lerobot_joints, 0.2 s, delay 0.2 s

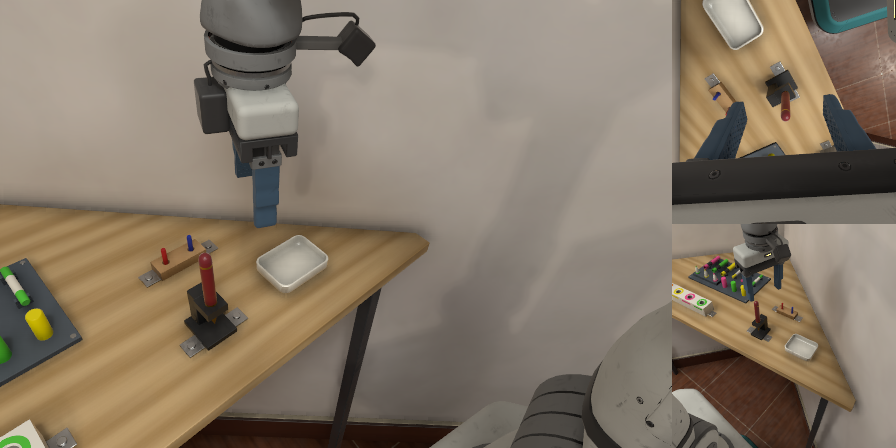R joints -20 -4 115 0 69 122, 406 124 228, 1 0 -100, -98 22 -1, 68. Torso joints 373. Camera 77 282 523, 57 -46 -68, -55 -83 10
{"j1.pos": -19.9, "j2.pos": -4.4, "j3.pos": 114.9, "j4.pos": -0.2, "j5.pos": 69.2, "j6.pos": 122.4, "grip.pos": 62, "t1.pos": 373.2}

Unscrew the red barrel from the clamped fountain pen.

{"j1.pos": -26.7, "j2.pos": 3.7, "j3.pos": 114.8, "j4.pos": 0.0, "j5.pos": 61.1, "j6.pos": 161.9, "grip.pos": 62, "t1.pos": 373.2}
